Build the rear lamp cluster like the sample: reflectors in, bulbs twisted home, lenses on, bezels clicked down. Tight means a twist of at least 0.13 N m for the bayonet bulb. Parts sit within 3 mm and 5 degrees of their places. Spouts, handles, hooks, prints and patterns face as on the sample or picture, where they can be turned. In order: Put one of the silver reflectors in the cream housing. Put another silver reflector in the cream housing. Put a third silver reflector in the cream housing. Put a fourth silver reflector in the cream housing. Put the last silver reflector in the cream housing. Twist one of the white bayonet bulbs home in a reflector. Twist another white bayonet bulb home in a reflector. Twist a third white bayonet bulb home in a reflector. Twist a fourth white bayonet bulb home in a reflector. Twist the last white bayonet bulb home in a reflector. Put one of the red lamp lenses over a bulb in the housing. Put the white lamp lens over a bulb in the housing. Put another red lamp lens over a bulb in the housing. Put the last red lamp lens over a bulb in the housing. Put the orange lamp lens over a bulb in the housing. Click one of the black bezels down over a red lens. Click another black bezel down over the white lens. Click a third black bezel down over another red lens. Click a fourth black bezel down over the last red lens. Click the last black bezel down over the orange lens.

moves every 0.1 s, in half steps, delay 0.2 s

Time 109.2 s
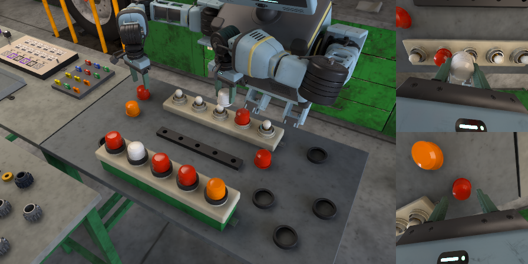C543 R434688520500600501430500572066e433641596 L510669472501600500428501570048e563617420

L430518560e434504564
L450546543
L473558524
L489552508
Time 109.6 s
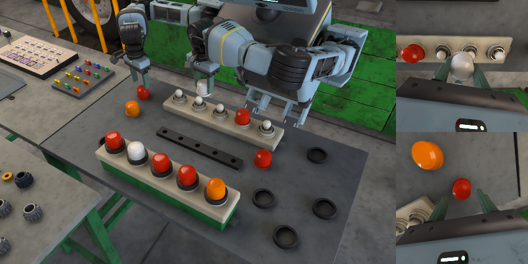C543 R434688520500600501430500572066e433641596 L493672486501600500428501570048e548618434

L498534500
L502516498
hold
hold
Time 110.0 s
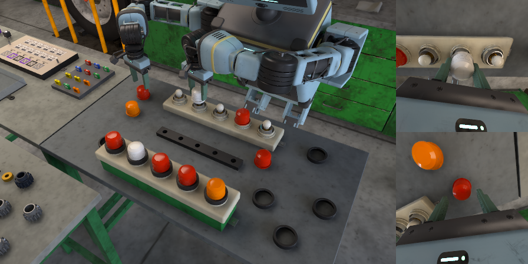C543 R434688520500600501430500572066e433641596 L491682488500600500429500570048e546623434

hold
hold
R500516500 L500504500
R500534500 L500508498
R500544500 L500510498
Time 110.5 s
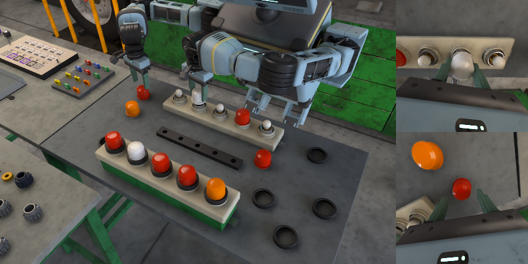C543 R434689520500600501430500572066e433641596 L491682487500600500428500570048e546623434

R500546500 L500512500
R500536500 L500516500
R500520500500500500478 L500518500
R500508500 L500516500
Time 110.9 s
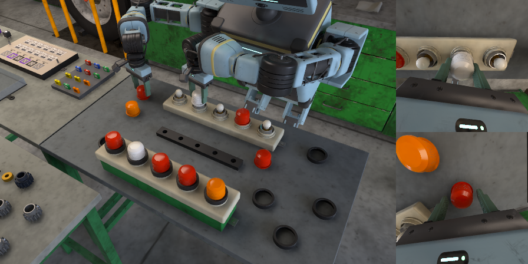C543 R434698520500600501430500572066e434642596 L491685487500600500428500570048e546624434

L500514500
L500510500
L502508500
L502506500
